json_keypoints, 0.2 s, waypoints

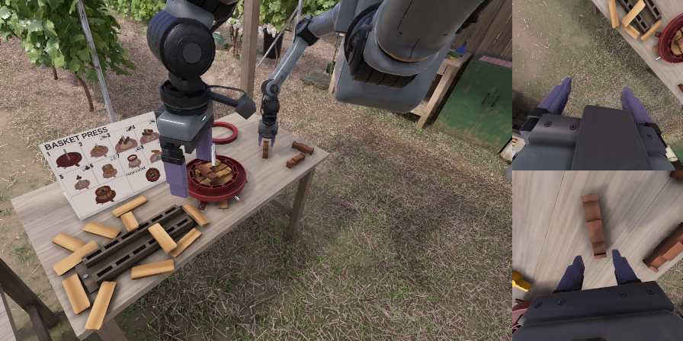R 305 -369 863, 0 0 -100, -98 -18 0, 52. L 324 425 1305, 0 0 -100, 0 -100 0, 94. Base. Camera 156 756 1610, 13 -76 -63, -97 -23 8
{"right": {"points": [305.0, -369.4, 983.1, 340.4, -362.9, 863.1, 269.3, -376.0, 863.2]}, "left": {"points": [323.6, 425.3, 1424.8, 323.5, 368.2, 1304.8, 323.5, 482.2, 1304.7]}, "base": [0.0, 0.0, 0.000]}

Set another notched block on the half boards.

{"right": {"points": [302.3, -367.4, 965.6, 337.7, -360.9, 845.6, 266.6, -374.0, 845.7]}, "left": {"points": [323.6, 425.3, 1424.8, 323.6, 368.3, 1304.9, 323.6, 482.3, 1304.8]}, "base": [-0.1, -0.1, 0.000]}
